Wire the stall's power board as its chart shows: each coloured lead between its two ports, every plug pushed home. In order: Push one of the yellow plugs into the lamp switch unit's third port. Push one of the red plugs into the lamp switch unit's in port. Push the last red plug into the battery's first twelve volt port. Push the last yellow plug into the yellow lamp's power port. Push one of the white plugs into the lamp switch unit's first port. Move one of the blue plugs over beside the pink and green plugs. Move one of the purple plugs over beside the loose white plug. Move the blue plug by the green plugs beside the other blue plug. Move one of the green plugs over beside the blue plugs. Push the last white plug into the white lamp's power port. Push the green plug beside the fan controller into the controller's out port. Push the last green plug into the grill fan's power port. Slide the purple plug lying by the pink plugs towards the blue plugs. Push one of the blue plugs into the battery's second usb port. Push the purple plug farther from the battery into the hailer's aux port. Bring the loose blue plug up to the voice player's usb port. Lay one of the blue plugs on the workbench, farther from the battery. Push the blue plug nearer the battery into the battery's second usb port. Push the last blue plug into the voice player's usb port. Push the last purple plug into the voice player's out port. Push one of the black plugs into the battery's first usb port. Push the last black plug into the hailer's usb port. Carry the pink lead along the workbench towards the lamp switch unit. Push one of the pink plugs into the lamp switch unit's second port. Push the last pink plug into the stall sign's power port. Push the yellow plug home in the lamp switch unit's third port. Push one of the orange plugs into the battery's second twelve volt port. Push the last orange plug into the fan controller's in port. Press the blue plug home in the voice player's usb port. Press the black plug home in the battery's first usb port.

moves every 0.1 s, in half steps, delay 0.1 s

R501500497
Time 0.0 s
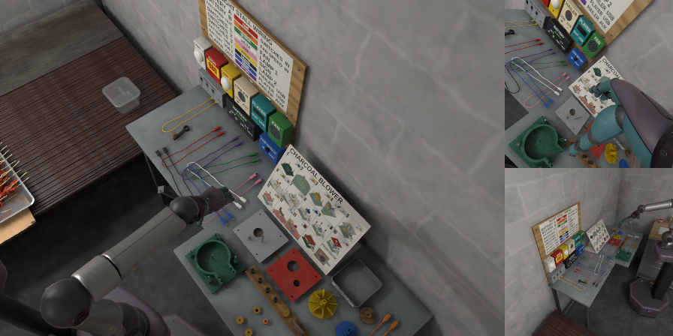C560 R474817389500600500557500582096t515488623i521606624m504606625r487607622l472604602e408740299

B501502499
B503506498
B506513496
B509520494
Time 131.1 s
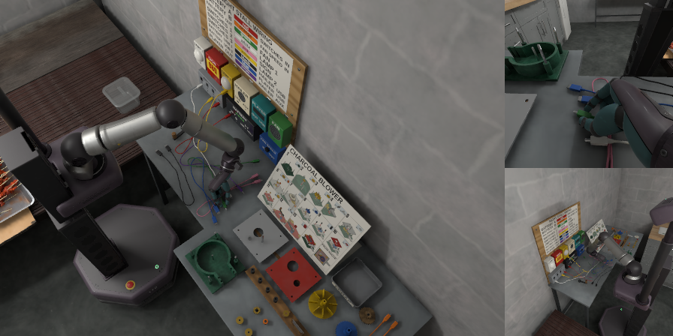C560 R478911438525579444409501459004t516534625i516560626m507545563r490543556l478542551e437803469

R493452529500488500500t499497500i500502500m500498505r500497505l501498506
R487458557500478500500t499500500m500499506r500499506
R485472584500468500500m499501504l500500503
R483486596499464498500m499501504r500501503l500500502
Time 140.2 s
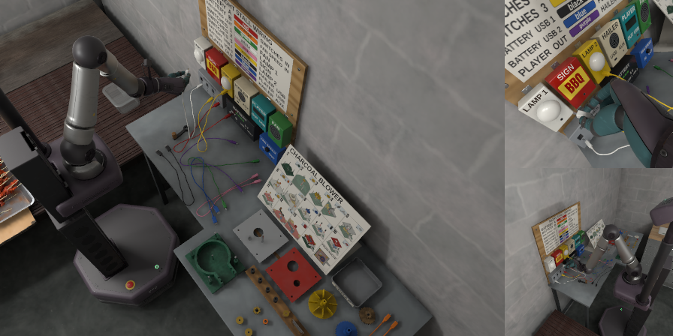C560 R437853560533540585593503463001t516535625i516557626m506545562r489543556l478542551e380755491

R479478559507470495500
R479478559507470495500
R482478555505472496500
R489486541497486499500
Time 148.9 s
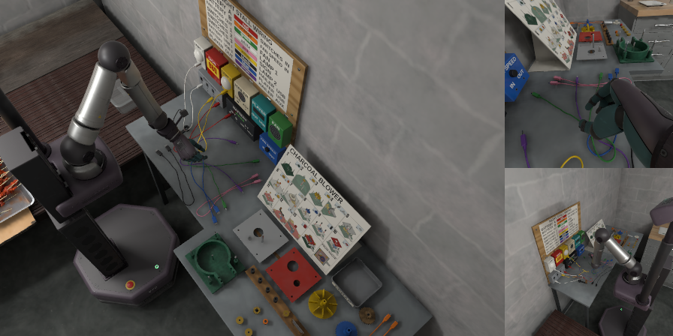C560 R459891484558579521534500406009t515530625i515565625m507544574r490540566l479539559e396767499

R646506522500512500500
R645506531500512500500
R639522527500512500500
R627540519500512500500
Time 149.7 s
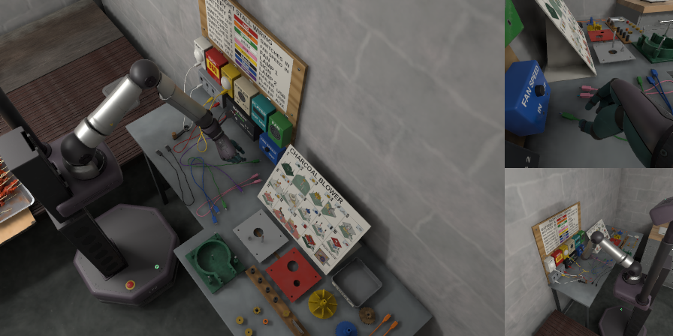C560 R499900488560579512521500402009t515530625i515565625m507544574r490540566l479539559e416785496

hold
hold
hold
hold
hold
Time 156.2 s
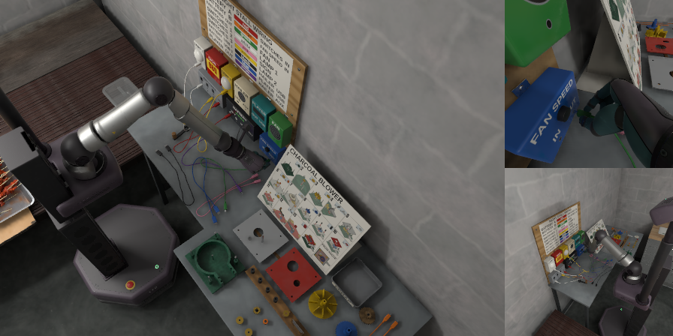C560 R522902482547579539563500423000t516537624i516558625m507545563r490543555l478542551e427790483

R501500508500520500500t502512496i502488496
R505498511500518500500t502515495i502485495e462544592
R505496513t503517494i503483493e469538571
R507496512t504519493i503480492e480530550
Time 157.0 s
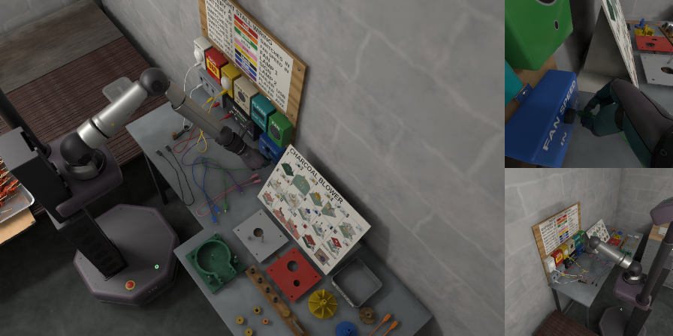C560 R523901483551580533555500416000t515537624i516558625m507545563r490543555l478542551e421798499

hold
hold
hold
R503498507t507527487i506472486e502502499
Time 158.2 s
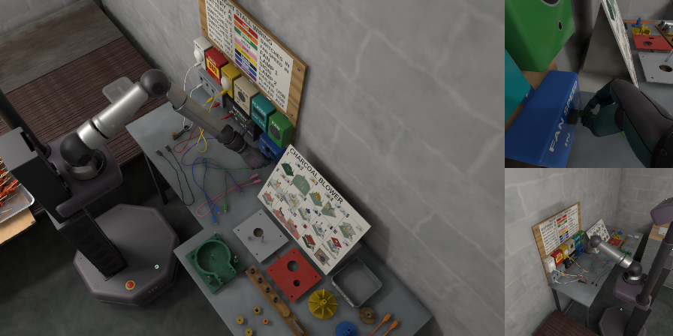C560 R524901484552580531552500414000t515538623i516558625m507545563r490543555l478542551e422797497

Rt509529486i507469484
hold
hold
R502500504t508522491i505475489
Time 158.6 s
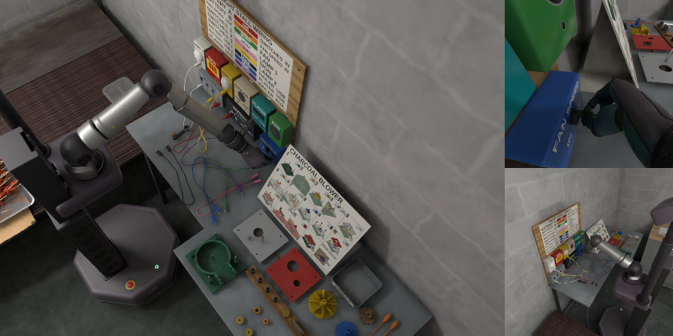C560 R524901484552580531551500414000t514539623i516559625m507545563r490543555l478542551e423796496

R499498498t502508497i501491497
R500498496501492497500t500499500i500501500
R500500494501488497500t500497500i500503500
R495498493501484497500t501495500i500504500
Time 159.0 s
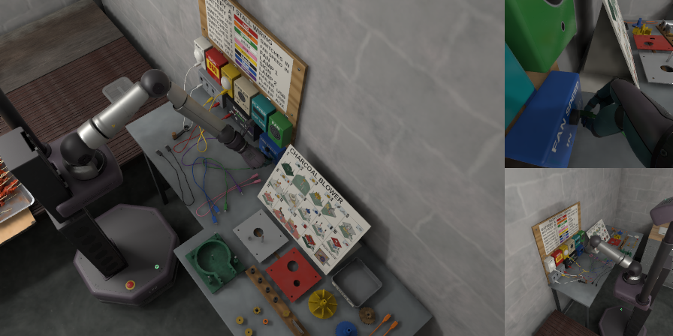C560 R524901484552579532553500415001t513537624i515561626m507545563r490543555l478542551e422797497

R483484485502486499500t501493500i499505499m500499505r500498504l501499504
R470466476502492499500t501494501i499503500m500499504l500499503
R455452465502502499500i499500500m500499507r500498507l501498506
R440450455500512500500i500499500r500500504l500500503
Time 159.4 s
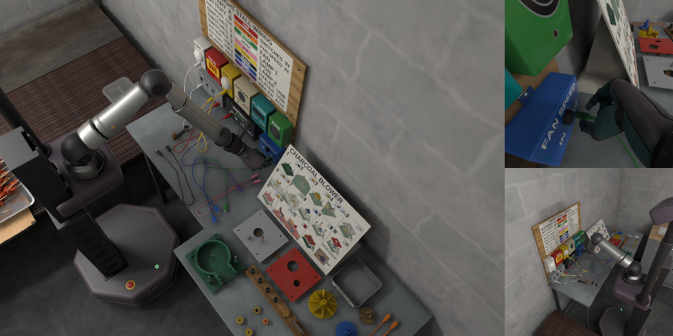C560 R522899482550579536558500419010t515530624i515566625m507544567r490541559l478540554e423793493

R441464457500524500500m500501504r500500504l500500503
R448482463500534500500i500499500m500500502l500500502e450502568
R457496470500542500500m499500502r500500502e463514561
R461504475500546500500m499500502r500500502
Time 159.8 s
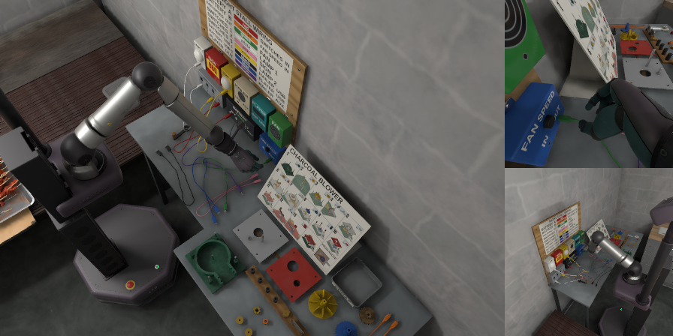C560 R514893476554579529547500412010t515529624i515565625m507544572r490541564l478540558e418785495

R461508473500548500500m500500502l500499501
R458514472501550502500m500500502r500499501
R458512472501550502500
R459512474501550502500l501500500
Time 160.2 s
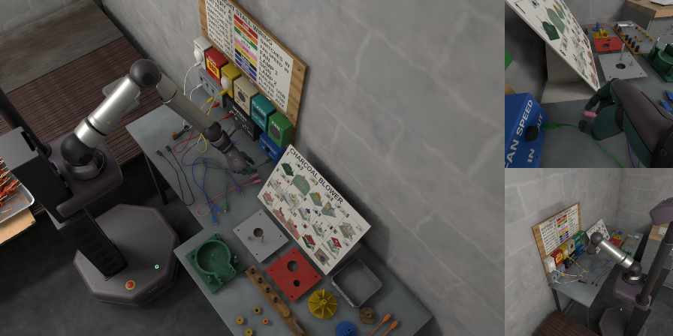C560 R508894471561578515523500403010t515529624i515564625m506543574r490540566l478539559e415786498

R461510473501550502500
R461510475500550500500
R461510473500550500500
R463510474498550501500
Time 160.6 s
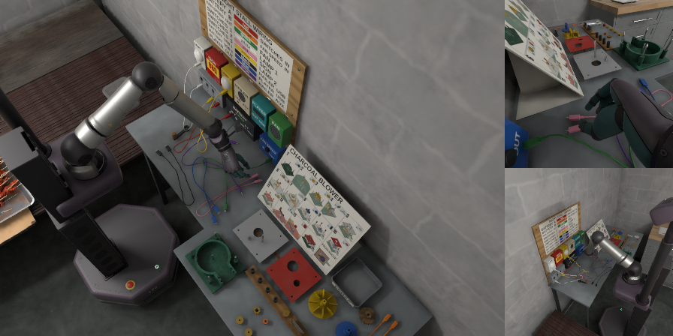C560 R502896466562578498496501400010t515529624i515564625m506543574r490540566l479539559e418785495

R462510472499550503500e517520493
R463510474501550502500
R462510472501550502500
R463510474500550500500
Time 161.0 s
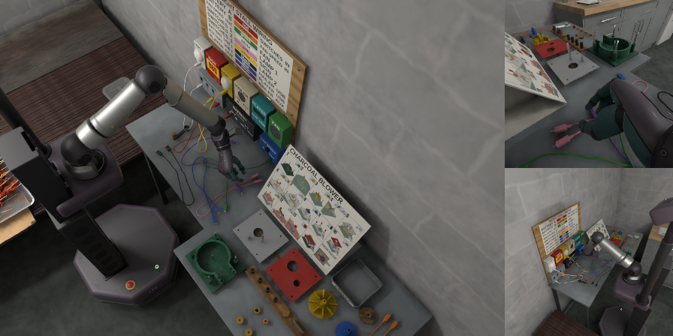C560 R496898462559579481469500405010t515529624i515564625m506543574r490540566l479539559e420788493

R463510474500550500500
R465510473500550500500
R465510473500550500500
R465510473500550500500
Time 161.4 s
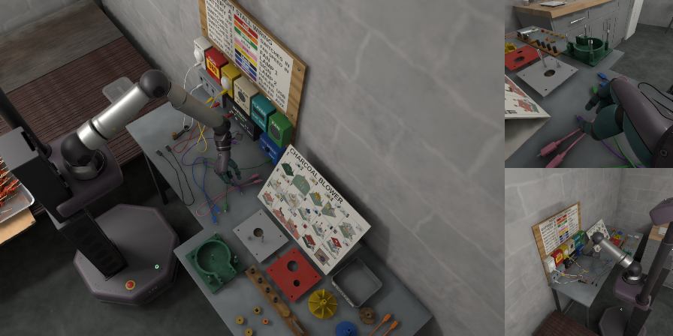C560 R490899457552579466445500417010t515529624i515564625m506543574r490540566l479539559e423791491

R465510473501550502500e532522463
R467508473500548500500e536520450
R466510471501548502500e538520441
R466510471500548500500e537522437
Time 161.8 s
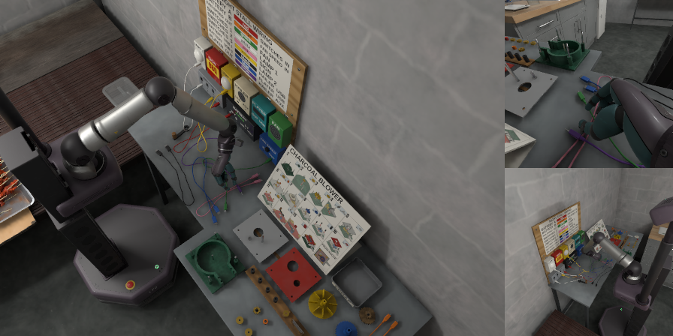C560 R485901453541579454425500434010t515529624i515564625m506543574r490540566l479539559e428794486

R466508471500550500500e535522433
R469508472500548500500e533522432
R472508475500542500500e527520441
R479506481500532500500e521518452
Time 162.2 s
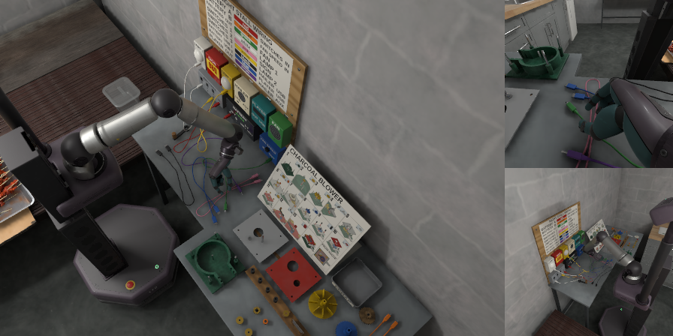C560 R479903448527579445410500456010t515529624i515564625m506543574r490540566l479539559e433798476

R484504487500522500500
hold
hold
hold
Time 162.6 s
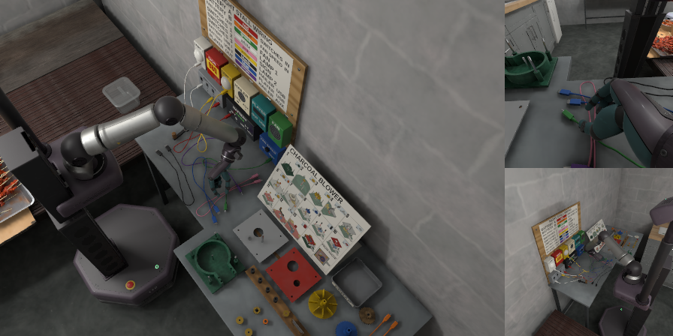C560 R477904446520579442406500467010t515529624i515564625m506543574r490540566l479539559e436800470

hold
R506506482e507508480
R511516465e513518464
R516526450e517528458
R517532447
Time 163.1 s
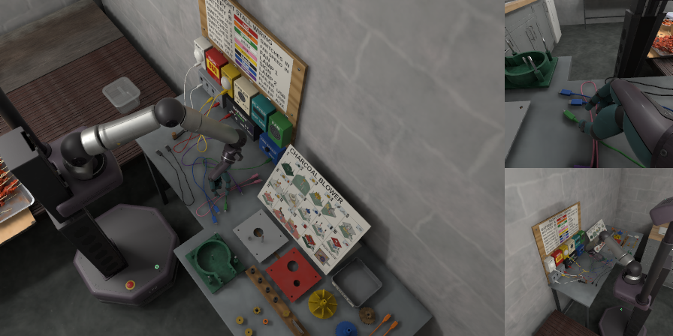C560 R477904444520579442405500467010t515529624i515564625m506543574r490540566l479539559e437801468

R513534458
R509532470
R504524483
hold
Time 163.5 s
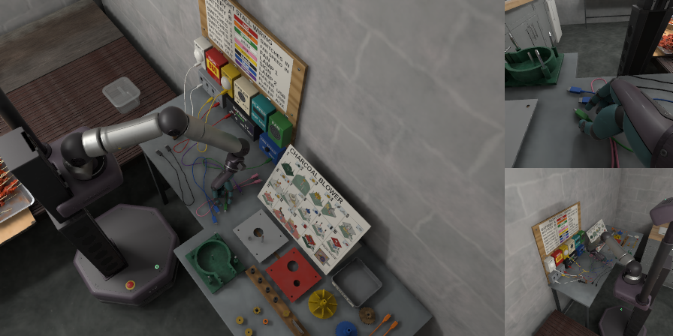C560 R480910437520579442405500468010t515529624i515564625m506543574r490540566l479539559e439806463

hold
hold
Rt500505500i501495500
hold
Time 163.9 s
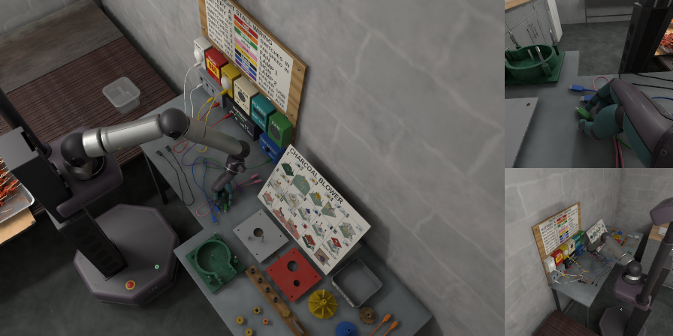C560 R480911436520579442405500467009t515530624i515564625m506543574r490540566l479539559e439807463

Rt499505500i500495500
Rt499505500i500495500
Rt498506500i500494500
Rt499506498i501494498
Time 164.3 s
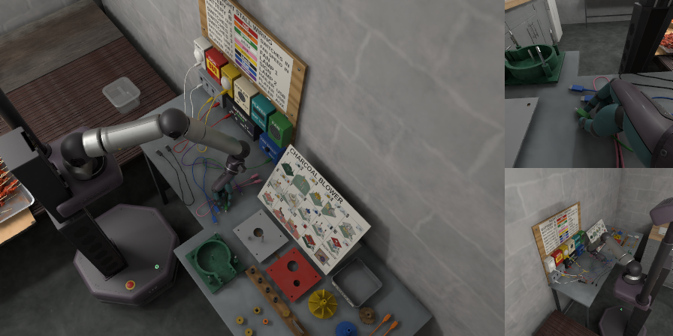C560 R480911436520579442405500468003t516533625i516559626m506544574r490540566l479539559e439807463

Rt500515494i502486494m500500497r500500498l500500498
Rt501524490i504478490r500500497
Rt501526489i504477489m500500497l501500497
Ri504477489m500500497r500500497
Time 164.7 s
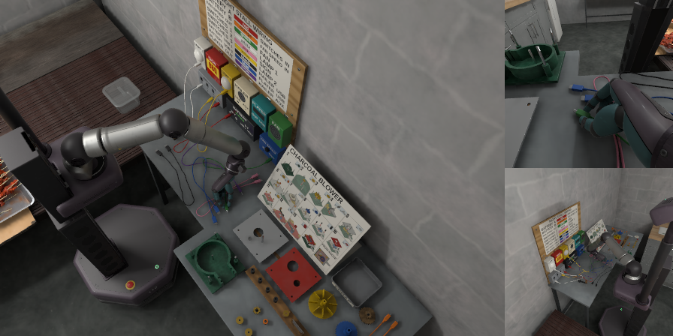C560 R481911436520579442405500467000t517536624i518557625m506544572r490540564l479539557e439807463

Rt502524490i502476489m500500497r500500497l501501497
Rm500500497r500500497
Rm500500497r500500497l500500498
Rm500500497r499500497l500500498
R496498500
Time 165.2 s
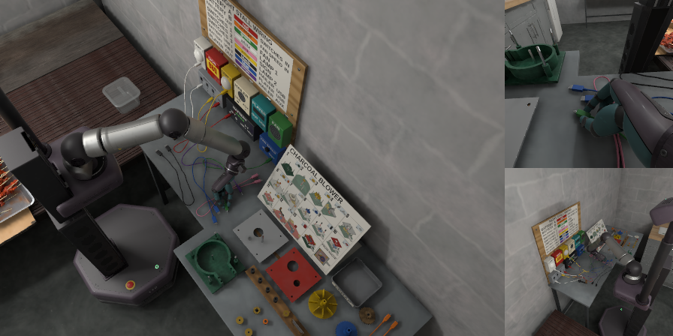C560 R481911436520579442405500468000t516536624i516557625m506544567r491540559l479540554e439807463

R495478498501498502500m500500497r500501498l500501498
R495456498501494502500
R503442507500482500500t503517494i503483493m500501498l500501499
R512444519500470500500t503510497i502489496m500501498r499501499
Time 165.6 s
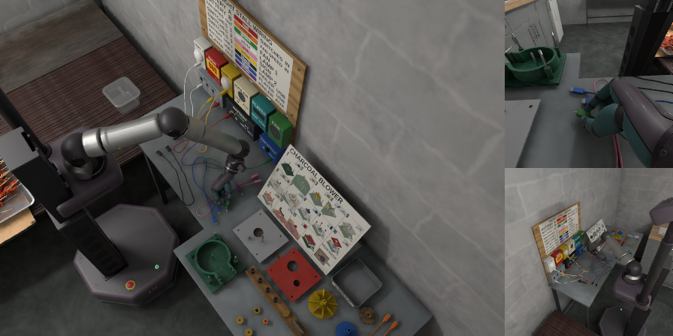C560 R480908436521579442406500466000t515536624i516557625m506544564r491541557l479541551e439805463

R519452531500458500500l500501499
R525458533500454500500r500501499
R527460534499450498500r500502499
R529460533499450498500
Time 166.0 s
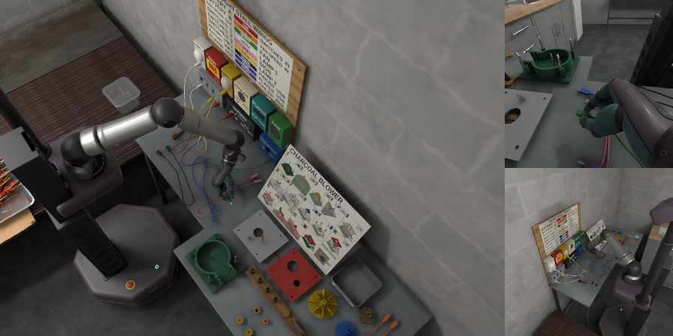C560 R484900440533579448415500447001t516535624i516558625m506545562r490542556l478542551e435796465

R530460535499450498500
R528462536500450500500
R527462534500450500500
R529462533500450500500
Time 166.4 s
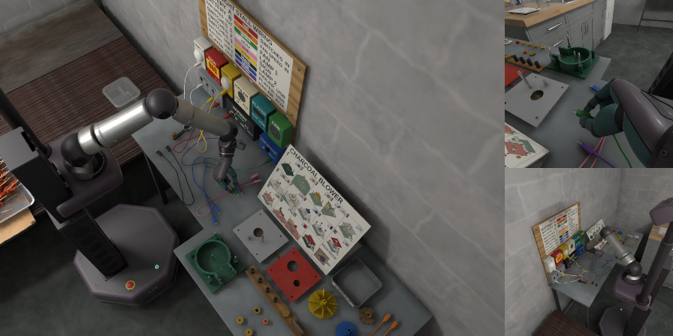C560 R489894446546579459433500426001t516535624i516558625m506545562r490543556l478542550e431789469

R528462532500450500500
R528462532500450500500e470458512
R529462533500450500500
R529462533499450498500
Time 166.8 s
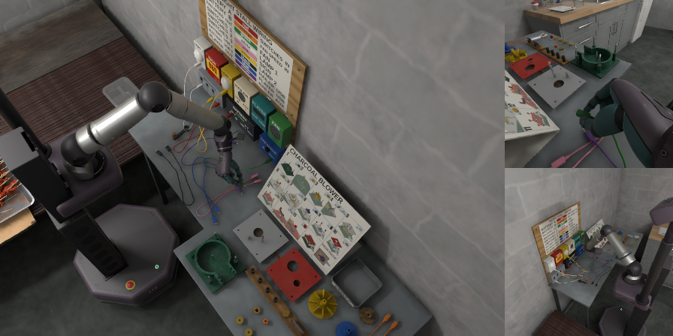C560 R495889452555579473455500410001t516535624i516558625m506545562r490543556l478542550e427782470

R530464531499452498500
R528464530500452500500
R529466527500454500500
R527466528500456500500
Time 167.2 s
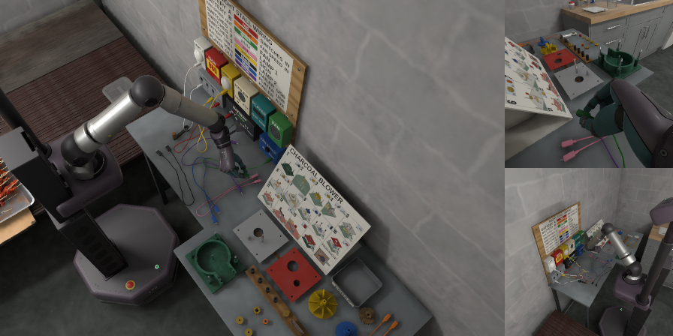C560 R500883458560579488480500402001t516535624i516558625m506545562r490543556l478542550e423776471

R526468526502458499500
R526466526501458497500
R526468526500458500500
R526468526499458498500
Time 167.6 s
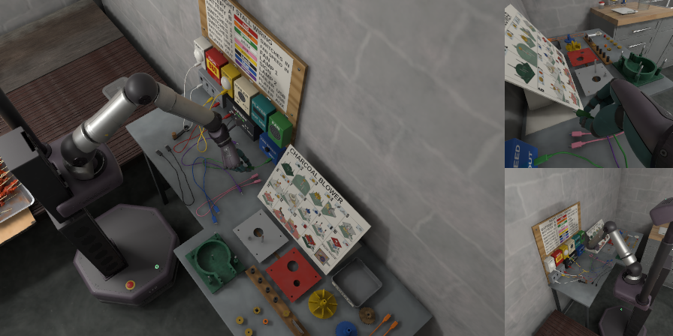C560 R504878463562579503504500400001t516535624i516558625m506545562r490543556l478542550e419771469

R528468525500458500500
R528468525500458500500
R528468525502458499500
R527468528502458499500
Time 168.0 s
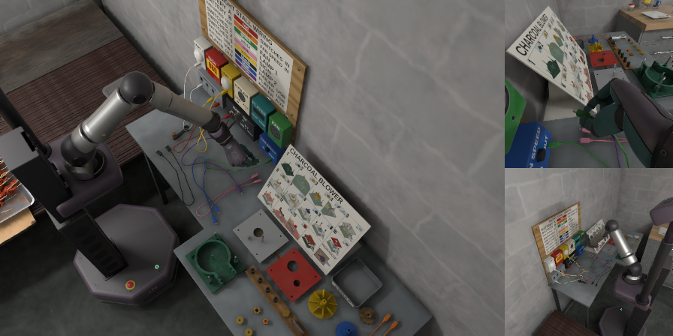C560 R509873467560579516526500404001t516535624i516558625m506545562r490543556l478542550e416767467

R526468526500458500500
R528468525500458500500
R528468525499458498500
R529468527501458497500
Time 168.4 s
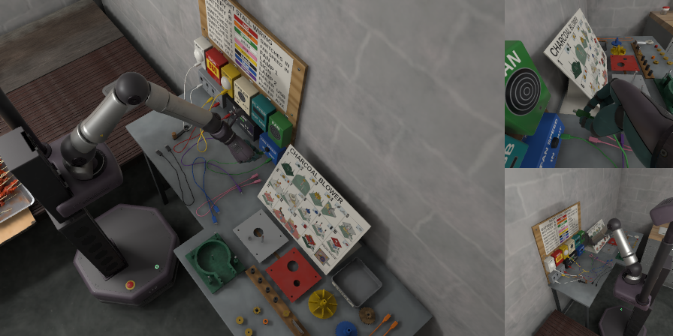C560 R513869472554579529547500412001t516535624i516558625m506545562r490543556l478542550e414764464

R529466527501458497500
R530468526502460499500
R530472526500466500500
R528480525500476500500
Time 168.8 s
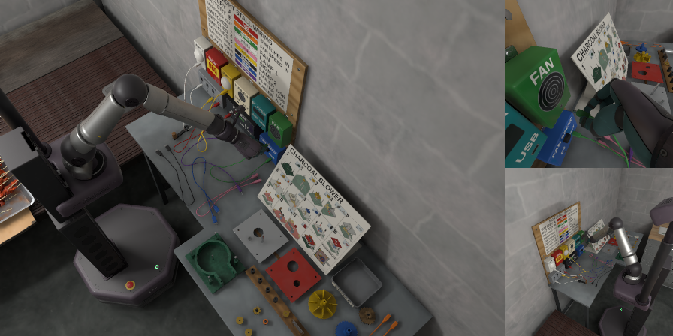C560 R518864477547578541566500425001t516535624i516558625m506545562r490543556l478542550e413763461

R520488518500486500500
hold
hold
R500496500
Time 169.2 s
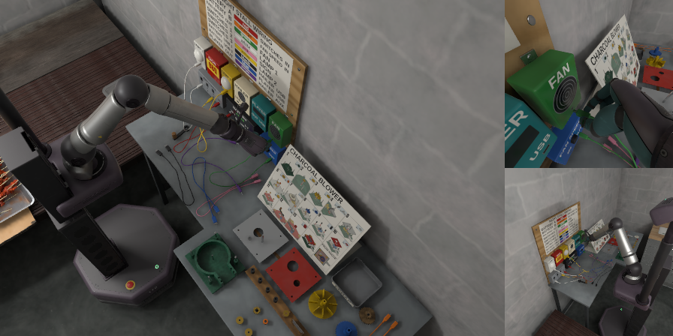C560 R521862480543578545572500430001t516535624i516558625m506545562r490543556l478542550e414763461

Rt503511497
hold
hold
hold
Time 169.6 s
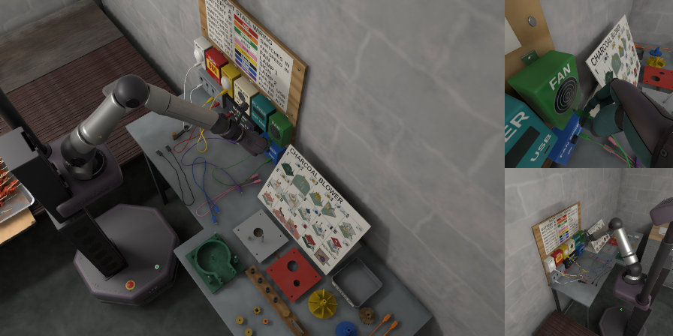C560 R521862480543578545572500430001t517535624i516557625m506545562r490543556l478542550e414763461

hold
hold
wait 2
R499502498496502502500
R502502499495504504500e500506532
